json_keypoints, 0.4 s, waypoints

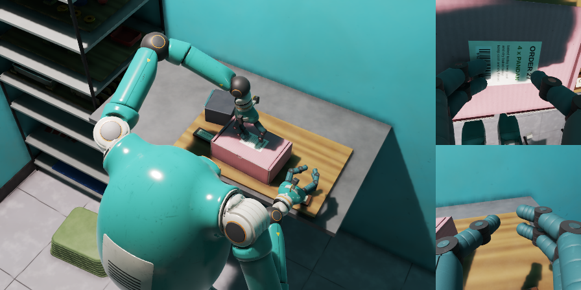R 428 -246 951, 100 -5 -1, -5 -100 -4, 18, tips 0 -18 146, 12 17 147, -12 17 147. L 463 -3 947, 8 -22 -97, -2 -98 21, 49, tips 0 34 146, 12 -32 146, -12 -32 146. Base. Camera -665 -614 2354, 55 37 -75, 56 -83 0
{"right": {"points": [308.0, -240.3, 952.7, 428.8, -227.0, 951.8, 427.0, -264.6, 950.2], "thumb": [0.0, -17.9, 146.0], "index": [11.5, 17.0, 146.5], "middle": [-11.5, 16.7, 146.7]}, "left": {"points": [453.8, 23.3, 1063.8, 462.5, -36.2, 954.4, 464.0, 31.0, 939.6], "thumb": [0.0, 34.1, 145.8], "index": [11.5, -31.7, 146.3], "middle": [-11.5, -31.9, 146.3]}, "base": [0.0, 0.0, 0.000]}

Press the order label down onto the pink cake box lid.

{"right": {"points": [308.0, -240.5, 952.6, 428.8, -227.2, 951.6, 427.0, -264.9, 950.0], "thumb": [0.0, -18.0, 146.0], "index": [11.5, 17.1, 146.5], "middle": [-11.5, 17.3, 146.6]}, "left": {"points": [453.3, 19.3, 1055.1, 462.7, -40.2, 945.7, 464.1, 27.6, 930.9], "thumb": [0.0, 34.2, 145.7], "index": [11.5, -31.9, 146.3], "middle": [-11.5, -32.2, 146.3]}, "base": [0.1, 0.0, 0.000]}
